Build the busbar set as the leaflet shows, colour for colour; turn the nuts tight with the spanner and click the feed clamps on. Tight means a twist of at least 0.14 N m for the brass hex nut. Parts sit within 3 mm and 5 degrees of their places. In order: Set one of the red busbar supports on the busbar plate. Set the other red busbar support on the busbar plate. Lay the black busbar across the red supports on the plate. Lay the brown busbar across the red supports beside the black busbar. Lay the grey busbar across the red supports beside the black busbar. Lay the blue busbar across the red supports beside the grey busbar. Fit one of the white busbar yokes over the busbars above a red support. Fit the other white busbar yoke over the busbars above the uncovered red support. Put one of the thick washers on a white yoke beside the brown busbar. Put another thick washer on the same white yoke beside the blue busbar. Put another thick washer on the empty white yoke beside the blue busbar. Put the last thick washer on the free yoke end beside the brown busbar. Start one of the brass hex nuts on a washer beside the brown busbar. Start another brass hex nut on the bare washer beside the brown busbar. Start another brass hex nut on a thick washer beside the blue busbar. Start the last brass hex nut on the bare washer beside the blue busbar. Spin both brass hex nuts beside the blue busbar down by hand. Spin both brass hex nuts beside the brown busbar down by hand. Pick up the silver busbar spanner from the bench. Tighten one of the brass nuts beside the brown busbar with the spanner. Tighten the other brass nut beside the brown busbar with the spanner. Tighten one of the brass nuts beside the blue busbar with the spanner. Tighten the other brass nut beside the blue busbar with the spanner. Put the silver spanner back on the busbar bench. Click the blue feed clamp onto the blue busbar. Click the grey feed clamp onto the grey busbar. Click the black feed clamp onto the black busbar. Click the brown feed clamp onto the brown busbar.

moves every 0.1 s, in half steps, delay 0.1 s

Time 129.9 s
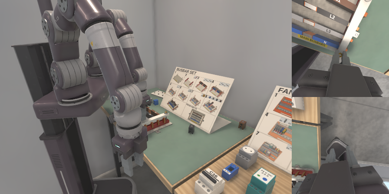C522 R484593344499600501437500422036e458476369 L488602431499600501568501427012e465483454

hold
hold
L499498502
hold
L498498503
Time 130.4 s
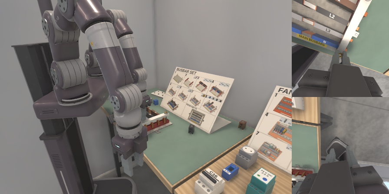C522 R484593344499600501437500422036e458476369 L488602431500600501568501427012e465483454

hold
L498498503
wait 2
L489498495
L481498489
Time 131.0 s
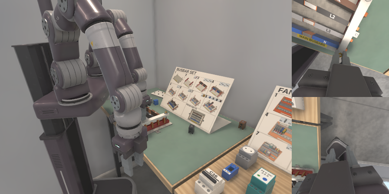C522 R484593344499600501437500422036e458476369 L488602431500600501569501427012e465482453

L478498489497502500500
L481498492
L489498495
L496500499
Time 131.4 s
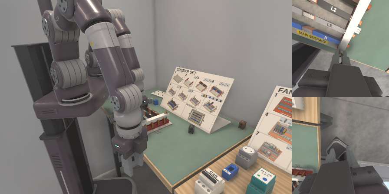C522 R484593344499600501437500422036e458476369 L484602429500600500568501427012e463482452

L499510502
L499516502
L497512500
hold
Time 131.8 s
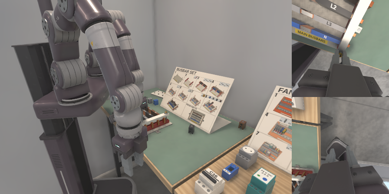C522 R484593344499600501437500422036e458476369 L484605428499600500568501427012e464484451

hold
hold
L497498500500546500500
L497498500500592500500
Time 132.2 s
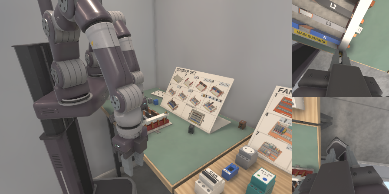C522 R484593344499600501437500422036e458476369 L484605429499600501549501413012e464484451

L497498500498608499500
L496498502500612500500
L496498502500608500500
L496498502500608500500
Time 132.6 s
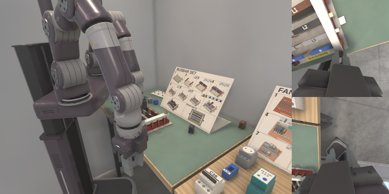C522 R484593344499600501437500422036e458476369 L484605428499600500478500403012e464484451

L496498502500610500500
L498498503500610500500
L498498503500610500500
L498498503500610500500
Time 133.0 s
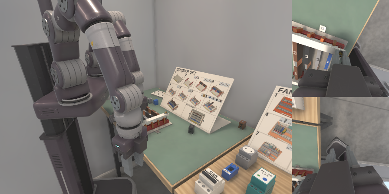C522 R484593344499600501437500422036e458476369 L484605428499600500412500452012e464484451

L498498503498608499500
L498498503498608499500
L498498503500608500500
L498498503501610498500
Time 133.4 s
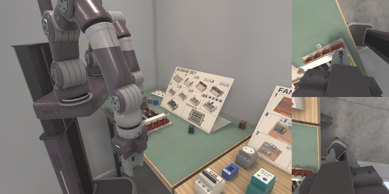C522 R484593344499600501437500422036e458476369 L484605428499600500406499533012e464484451

L499498504501608498500
L499498504500602500500
L499498504498564499500
L499498504500520500510
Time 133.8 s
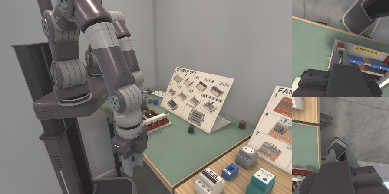C522 R484593344499600501437500422036e458476369 L484605428499600500449499586012e464484451

L499498504500502500509
hold
hold
L498496499
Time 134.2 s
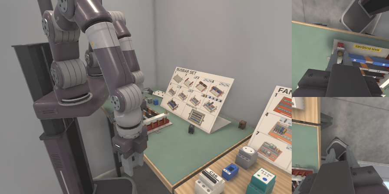C522 R484593344499600501437500422036e458476369 L484605429499600500449499586021e464484451

L497484500
L499472504
L508460526500492500497
L520454551500484500500
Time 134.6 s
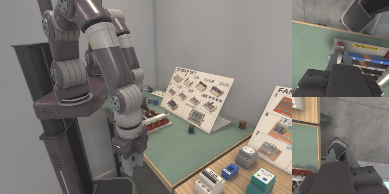C522 R484593344499600501437500422036e458476369 L485599431499600500447500585019e462480455

L529466580500476500500
L536480600501468498500
L542488609503464500500
L544488610502464501500
